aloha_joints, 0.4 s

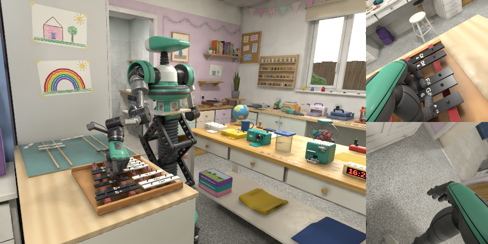R joints -15 8 0 138 0 -97 0, 316 -242 64, -24 -14 -96, 97 1 -24, 96, tips 15 -12 123, 21 106 124, 4 106 125, -13 107 122, -28 104 102. L joints -30 17 124 68 0 -65 53, -400 693 49, 6 24 -97, 97 -24 0, 8, tips 18 -30 107, 18 -62 108, 7 -45 62, -10 -43 56, -22 -41 51. Torso joints 322. Base. Camera -1146 1140 442, 64 -74 -20, -75 -66 3
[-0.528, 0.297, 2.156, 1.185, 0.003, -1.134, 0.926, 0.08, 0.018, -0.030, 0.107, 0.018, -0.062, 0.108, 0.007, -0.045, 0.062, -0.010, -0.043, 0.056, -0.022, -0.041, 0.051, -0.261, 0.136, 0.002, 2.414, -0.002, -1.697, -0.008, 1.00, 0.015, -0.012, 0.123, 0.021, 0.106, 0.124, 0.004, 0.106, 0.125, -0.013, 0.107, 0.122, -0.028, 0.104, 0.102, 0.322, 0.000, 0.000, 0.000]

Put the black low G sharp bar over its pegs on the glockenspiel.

[-0.524, 0.298, 2.152, 1.164, -0.002, -1.111, 0.932, 0.00, 0.018, -0.037, 0.104, 0.020, -0.053, 0.104, 0.007, -0.044, 0.063, -0.010, -0.043, 0.055, -0.021, -0.041, 0.051, -0.261, 0.136, 0.002, 2.414, -0.002, -1.697, -0.008, 1.00, 0.015, -0.012, 0.123, 0.021, 0.106, 0.124, 0.004, 0.106, 0.125, -0.013, 0.107, 0.122, -0.028, 0.104, 0.102, 0.322, 0.000, 0.000, 0.000]
